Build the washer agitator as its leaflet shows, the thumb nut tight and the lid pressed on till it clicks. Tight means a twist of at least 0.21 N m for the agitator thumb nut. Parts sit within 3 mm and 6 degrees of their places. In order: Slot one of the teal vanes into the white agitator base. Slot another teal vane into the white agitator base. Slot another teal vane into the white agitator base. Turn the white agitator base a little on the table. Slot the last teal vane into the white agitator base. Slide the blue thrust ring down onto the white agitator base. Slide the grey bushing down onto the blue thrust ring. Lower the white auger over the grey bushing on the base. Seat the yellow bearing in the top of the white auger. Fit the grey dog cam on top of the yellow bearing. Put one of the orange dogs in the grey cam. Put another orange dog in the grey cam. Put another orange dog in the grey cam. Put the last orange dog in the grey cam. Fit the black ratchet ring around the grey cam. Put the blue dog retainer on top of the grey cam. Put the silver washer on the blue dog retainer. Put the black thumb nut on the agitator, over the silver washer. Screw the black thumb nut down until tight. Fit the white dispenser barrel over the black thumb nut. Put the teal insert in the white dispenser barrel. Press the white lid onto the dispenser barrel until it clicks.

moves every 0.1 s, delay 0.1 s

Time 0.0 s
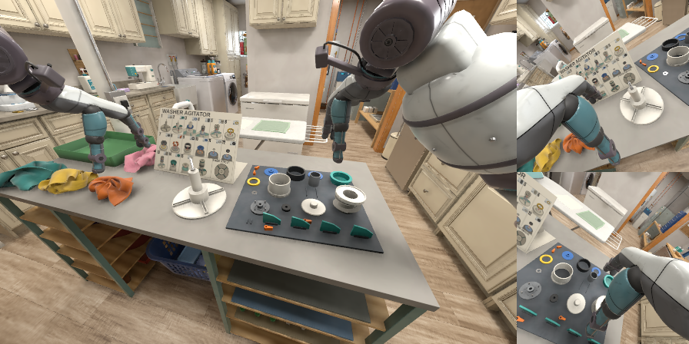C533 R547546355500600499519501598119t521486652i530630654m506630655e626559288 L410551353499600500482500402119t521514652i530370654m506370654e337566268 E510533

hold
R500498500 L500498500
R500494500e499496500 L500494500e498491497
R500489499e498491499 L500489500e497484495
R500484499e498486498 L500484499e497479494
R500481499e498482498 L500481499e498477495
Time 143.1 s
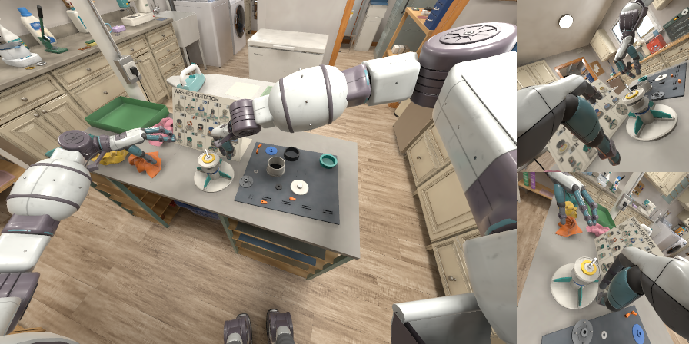C553 R468630373500600500436500577003t521541653i524575655m509555593e594537340 L395633382552581528429559461119t521514652i530370654m506370654e359613251 E494552

R509507497500503500500t500498500i500502500
R509507497500504499500t500495500i499505500
R509507497500504499500t501498500i500502500
R509507497500504500500t500495500i499505500
R509507498500504500500t500498500i500502500
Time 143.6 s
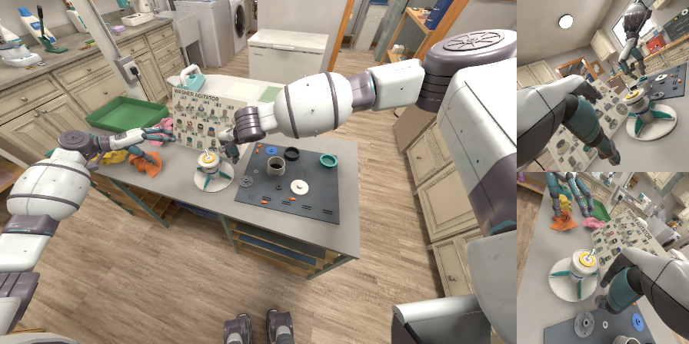C553 R472634371500600500441500581010t521537653i523580655m509555593e597539338 L395633382552581528429559461119t521514652i530370654m506370654e359613251 E494552

R509506498500504500500t500495500i499505500
R509506497500503500500t500498500i500502500
R509507497500503500500t500495500i499505500
R510507497500504500500t500498500i500502500
R510507498500504500500t500495500i499505500
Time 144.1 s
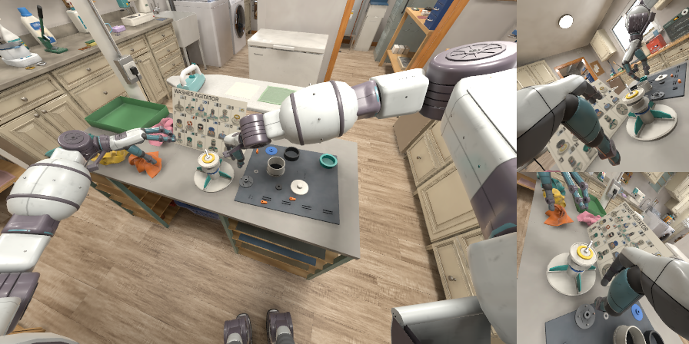C553 R477638370500600500447500585018t521531653i523585655m509555593e601543337 L395633382552581528429559461119t521514652i530370654m506370654e359613251 E494552

R509507498500504500500t500498500i500501500e504502498
R509509497500504500500t500495500i499504500
R508510497500503499500t501498500i500502500
R508516498499503499500t500495500i499505500
R507519499500503500500t500498500i500502500
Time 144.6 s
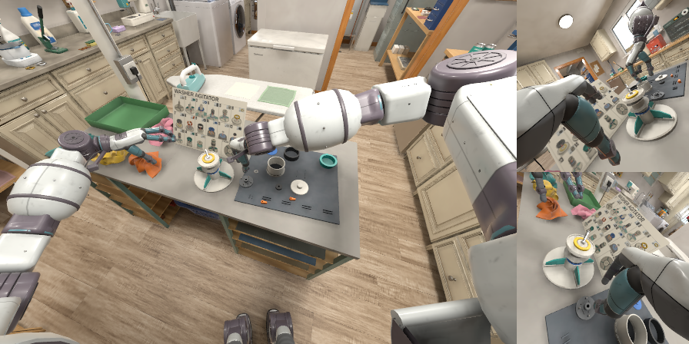C553 R482643369500600500453500588025t521527653i522590655m509555593e603546336 L395633382552581528429559461119t521514652i530370654m506370654e359613251 E494552

R505522499t500495501i499504500
R503521499500501500500t500493501i499506500e499512500
R501515500t500491500i499509500
R500509500t500490500i500511500
hold
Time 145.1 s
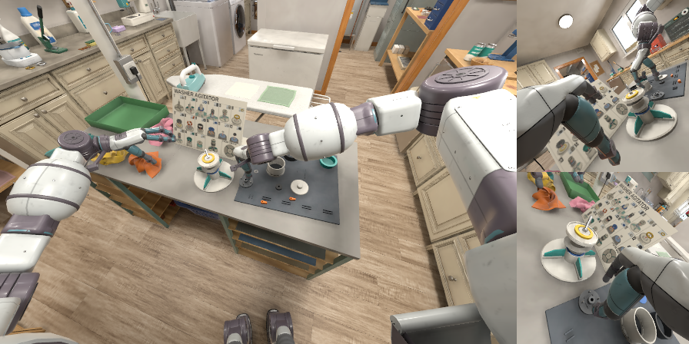C553 R483652368500600500454500589041t521516653i521600655m509555593e603551335 L395632381552581528429559461119t521514652i530370654m506370654e359613250 E494552

hold
R500500500
hold
hold
R500500500
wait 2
R501506500
R501512500
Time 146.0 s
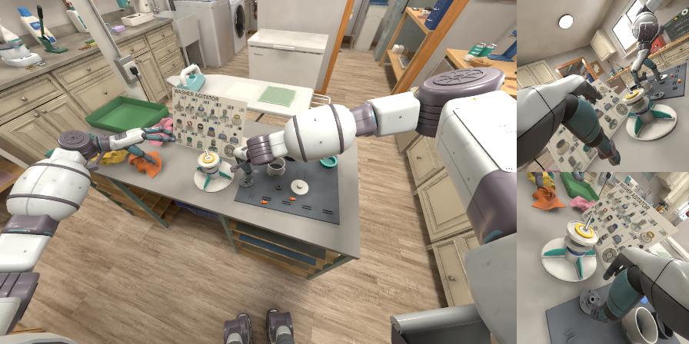C553 R483652368500600500454500589046t521512654i521604655m509555593e603552335 L395632382552581528429559461119t521514652i530370654m506370654e359613251 E494552

R501521500
R501526500e496515499
R501528500e496515499
R500523501e496514499
R500518499e498512499
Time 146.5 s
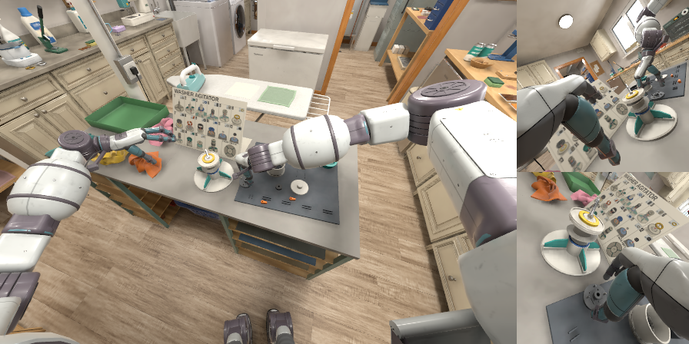C553 R484664369500600500454500589047t521512654i521604655m509555593e601560335 L395633382552581528429559461119t521514652i530370654m506370654e359613251 E494552

R500511500e499508499
R500505500e500504500
Re500501500
hold
Rt500503500i500499500
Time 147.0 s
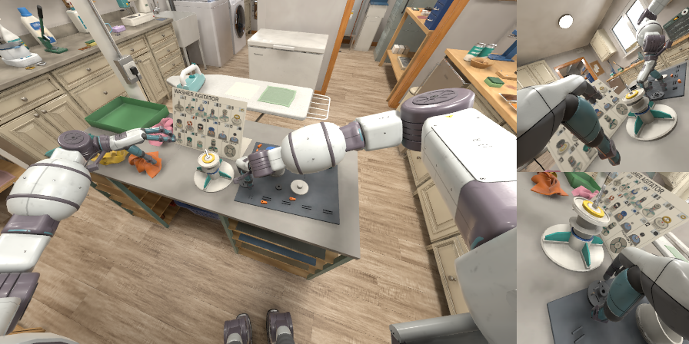C553 R484668368500600500454500589047t521512654i521604655m509555593e600562335 L395633382552581528429559461119t521514652i530370654m506370654e359613251 E494552

Rt500507500i500496500
hold
Ri500496500
Rt500503500i500495500
Rt500503500i500495500
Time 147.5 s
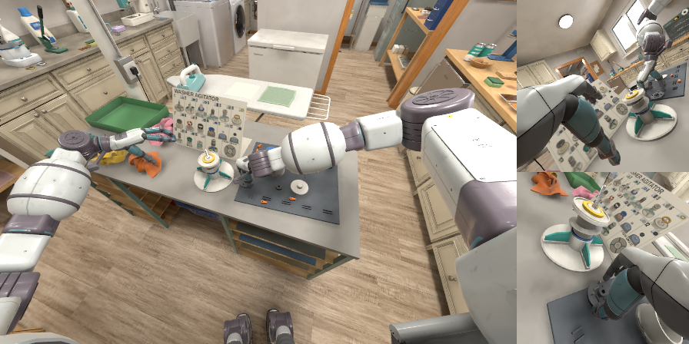C553 R484668368500600500454500589038t521519654i521600655m509555593e600562335 L395633382552581528429559461119t521514652i530370654m506370654e359613251 E494552

Rt500503500i500495500
Rt500504500i500495500
Rt500504500i500494500
Rt501504500i501494500
Rt501504500i501494500
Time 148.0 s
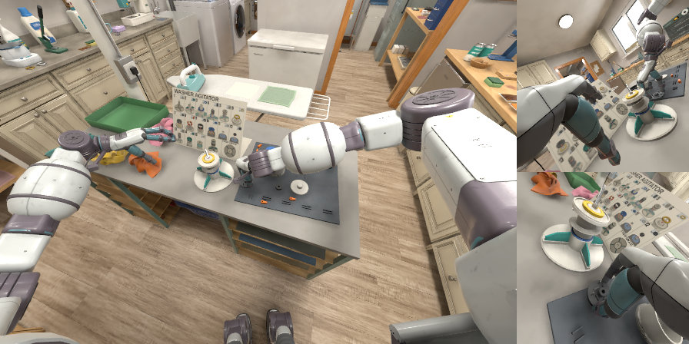C553 R484668368500600500454500589029t521524654i522592655m509555593e600562335 L395633382552581528429559461119t521514652i530370654m506370654e359613251 E494552

Rt500505500i501494500
Rt500505500i501494500
Rt500505499i500495499m500500499
Rt501512497i502487497m500500496
Rt501520495i502480495
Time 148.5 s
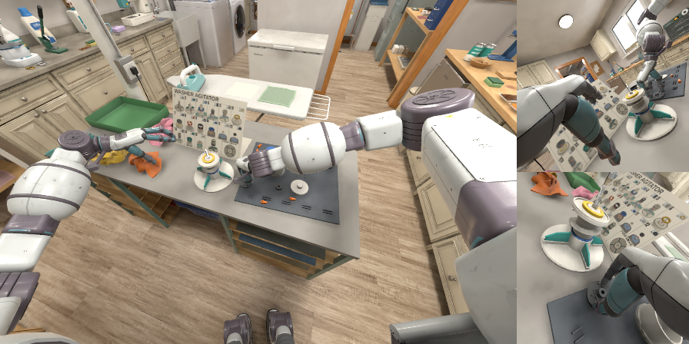C553 R484668368500600500454500589025t521526654i522588655m509555593e600562335 L395633382552581528429559461119t521514652i530370654m506370654e359613251 E494552

Rt502521495i503479495m500500496
Rm500500496
Rm500500496
Rm500500496
Rm500500496
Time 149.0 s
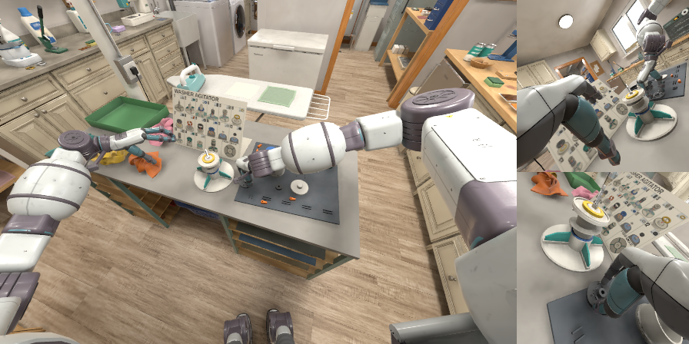C553 R484668368500600500454500589025t522526654i523588655m509555586e600562335 L395633382552581528429559461119t521514652i530370654m506370654e359613251 E494552

hold
R500497500m500500496
R500493500
R499484500
R496475501500498500500m500501498e501483503
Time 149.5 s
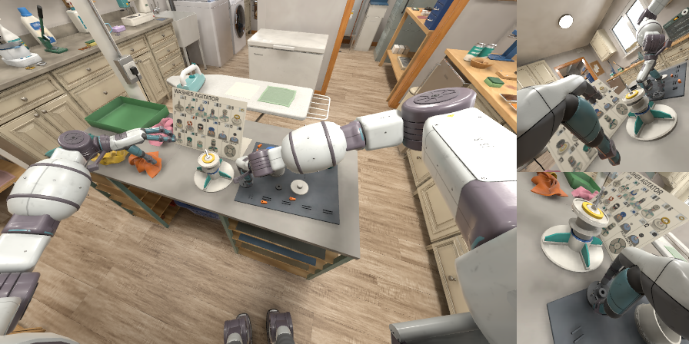C553 R484666368500600500454500589025t522526654i523588655m509555580e601560335 L395633382552581528429559461119t521514652i530370654m506370654e359613251 E494552

R490465503500496500500e497474505
R482457504500493500500e492468507
R473452507500490500500e486463509
R468451509499487500500e481460511
R464450512499485500500e477458510
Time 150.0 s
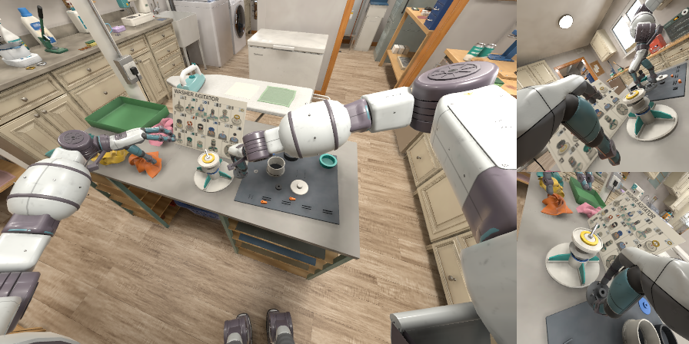C553 R475646371500600501444499583026t522526654i523588655m509556579e596544339 L395633382552581528429559461119t521514652i530370654m506370654e359614251 E494552

R463450513500484500500e474458508
R460453514500482500500
R457460512499480500500
R457470510499480500500
R460480509500482500500
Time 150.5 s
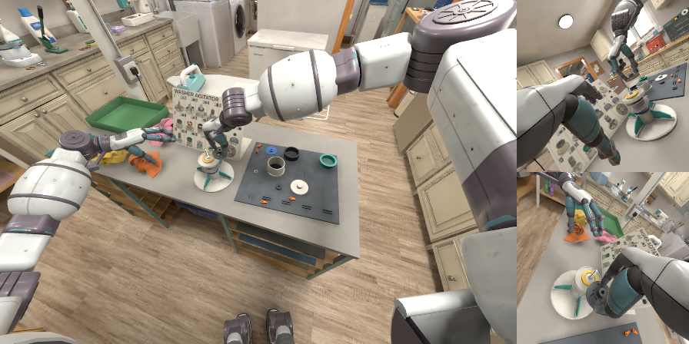C553 R454622377501600500420500560026t522526654i523588655m509556579e580525343 L395633382552581528429559461119t521514652i530370654m506370654e359613251 E494552

R471495505500487501500e475497505
R482505503500492501500
R493508502500496501500
R498507500
hold
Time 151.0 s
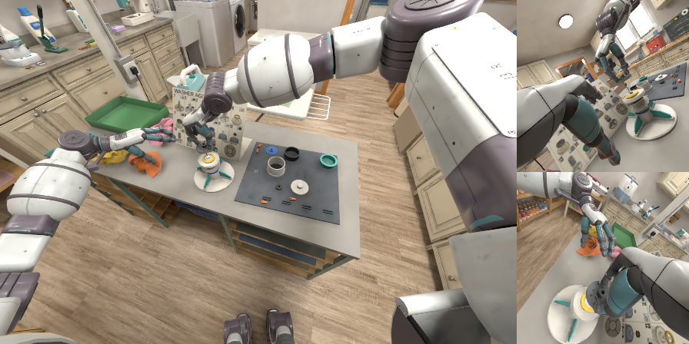C553 R443621379500600500411500545026t522526654i523588655m509556579e572525344 L395633382552581528429559461119t521514652i530370654m506370654e359613251 E494552

hold
R500501500
hold
hold
hold
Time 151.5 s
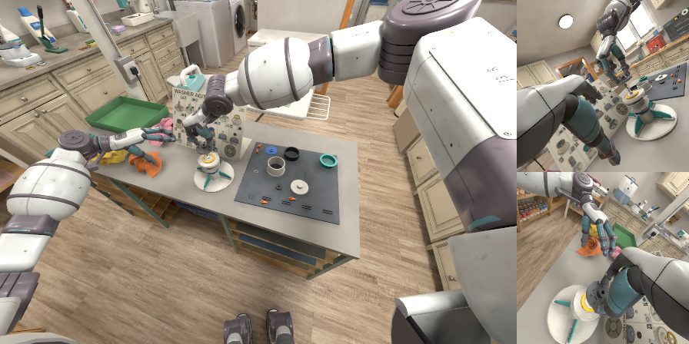C553 R443622379500600500411500545026t522526654i523588655m509556579e572526345 L395633382552581528429559461119t521514652i530370654m506370654e359613251 E494552

R501502502
R501505503500501500500
R501508502
R500508500
R500507500
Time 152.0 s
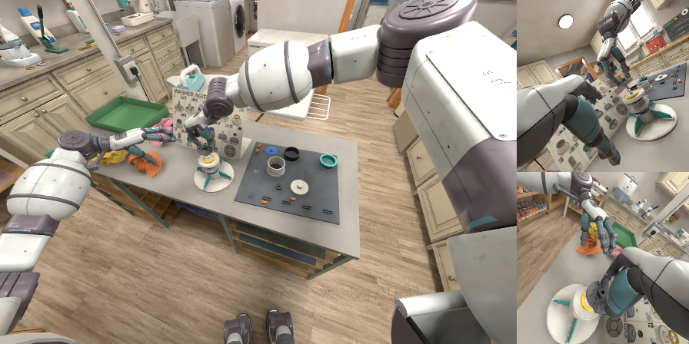C553 R443625380500600500411500546026t522526654i523588655m509556579e571528345 L395633382552581528429559461119t521514652i530370654m506370654e359613251 E494552

R500508500
R500511500
R500515500e497507501
R500517500e496508501
R499517500e497509501
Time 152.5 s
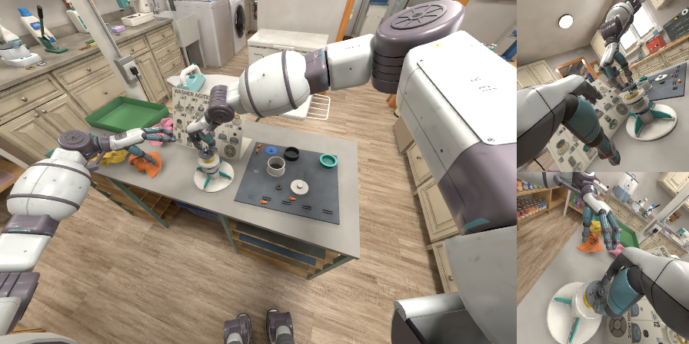C553 R443631380500600500411500546025t522526653i522588655m509556579e570532345 L395633382552581528429559461119t521514652i530370654m506370654e359613251 E494552

R500513500e498508501
R500510500e499506501
R500506500
R500508499
R500508499
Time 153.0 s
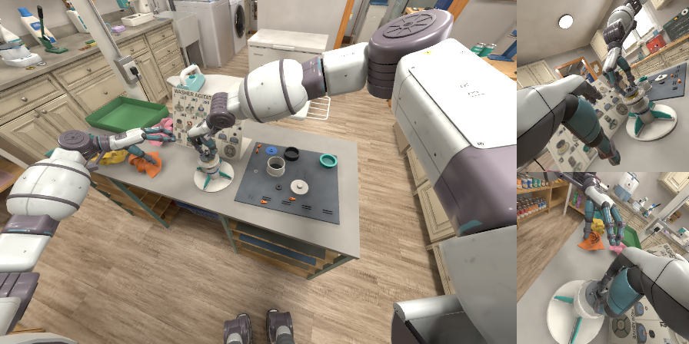C553 R443635381500600500411500546025t522526653i522588655m509556579e569534346 L395632382552581528429559461119t521514652i530370654m506370654e359613251 E494552

R500508500499500500500
hold
hold
hold
R500503499
R501498499
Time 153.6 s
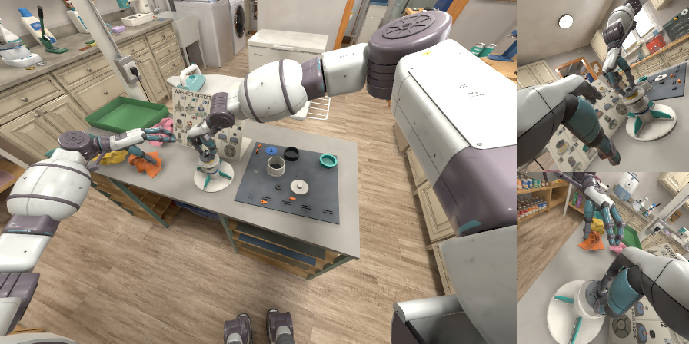C553 R443634380500600500411500546025t522526653i522588655m509556579e569534346 L395633381552581528429559461119t521514652i530370654m506370654e359613251 E494552

R500495500500497501500
R500492500500494501500
R500494500500495501500
R500497499e499496499
hold
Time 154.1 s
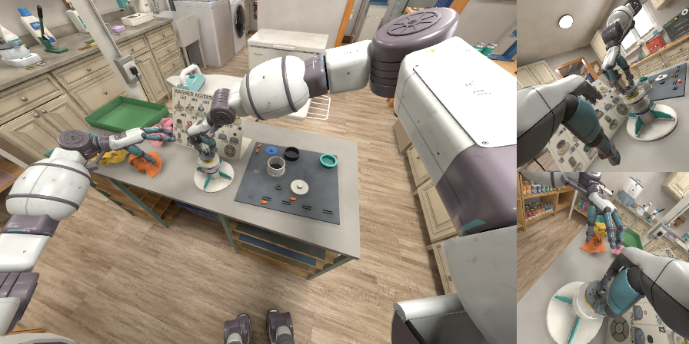C553 R443632380499600500409499541025t522526653i522588655m509556579e570533346 L395632382552581528429559461119t521514652i530370654m506370654e359613251 E494552

R499500500
hold
hold
hold
hold
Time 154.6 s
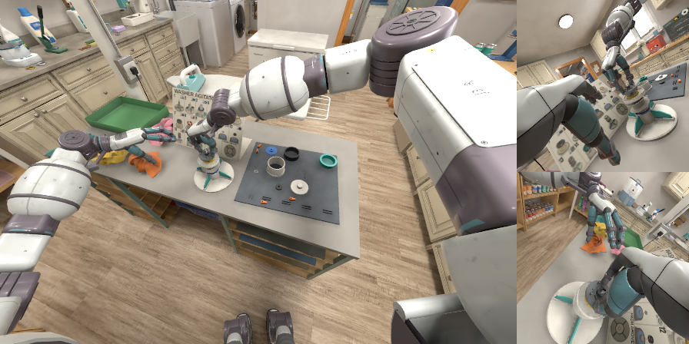C553 R443633380499600500409499541025t522526653i522588655m509556579e570533345 L395633382552581528429559461119t521514652i530370654m506370654e359613251 E494552

R500503500
R500506500499499500500
R500508500
R500507500
R500507500
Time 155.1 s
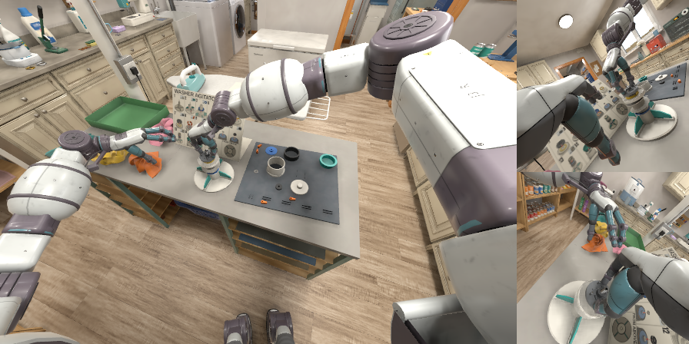C553 R443635380499600499408499540025t522526653i522588655m509556579e570534346 L395633382552581528429559461119t521514652i530370654m506370654e359613251 E494552

R500509500
hold
hold
hold
hold
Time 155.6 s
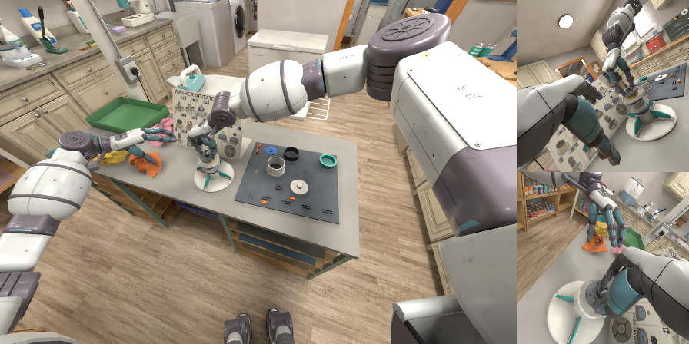C553 R443635381499600499408499540025t522526653i522587655m509556579e570535346 L395633382552581528429559461119t521514652i530370654m506370654e359614251 E494552

hold
R501505500
R501501500
R501495501
R501489501
R502493500
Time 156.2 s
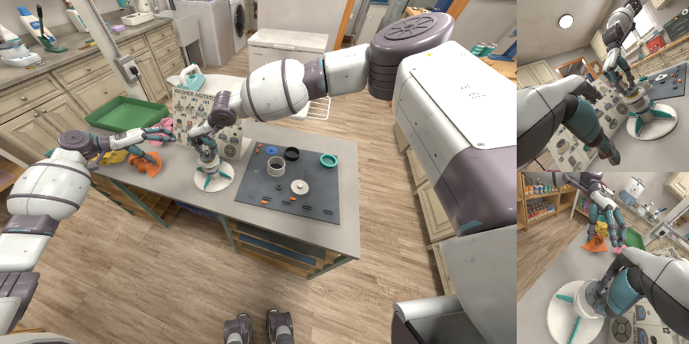C553 R443633380499600499408499540025t522526653i522588655m509556579e571534345 L395632382552581528429559461119t521514652i530370654m506370654e359613251 E494552

hold
hold
hold
hold
hold
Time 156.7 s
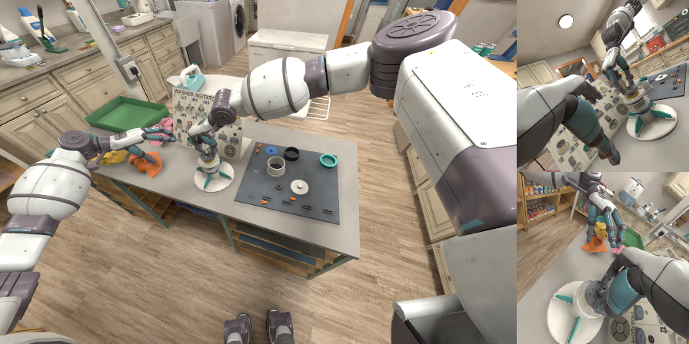C553 R444633381499600499408499540025t522526653i522588655m509556579e571534345 L395633382552581528429559461119t521514652i530370654m506370654e359613251 E494552

hold
hold
R500502500499499501500
R500505500498499501500e500503501
R500507500e498503501
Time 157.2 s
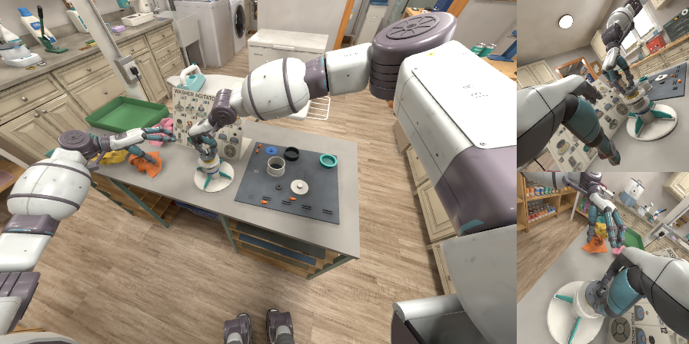C553 R444634380498600497408499539025t522526653i522588655m509556579e571534345 L395633382552581528429559461119t521514652i530370654m506370654e359613251 E494552

R500506500e498503500
R500505500e499503500
R500506500e499504500
Re499504501
hold
